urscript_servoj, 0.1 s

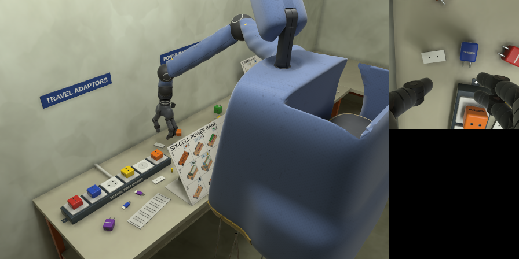R joints 97 33 -127 86 -52 9 -40, 859 -252 129, 4 8 -100, -100 -8 -5, 66, tips 0 -45 176, 15 44 178, -15 43 178. Torso joints 914. Base. Camera -350 746 1134, 59 -61 -54, -72 -69 -1
servoj([1.6983, 0.5788, -2.2103, 1.5052, -0.9131, 0.1489, -0.7047])
rq_move(145)
set_thumb([0.000, -0.045, 0.176])
set_index([0.015, 0.044, 0.178])
set_middle([-0.015, 0.043, 0.178])
set_torso([0.914])
set_base([0.000, 0.000, 0.0000])

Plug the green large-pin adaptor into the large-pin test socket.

servoj([1.6900, 0.6060, -2.2071, 1.4649, -1.0011, 0.0962, -0.7878])
rq_move(144)
set_thumb([0.000, -0.044, 0.176])
set_torso([0.916])
set_base([0.000, 0.000, -0.0001])
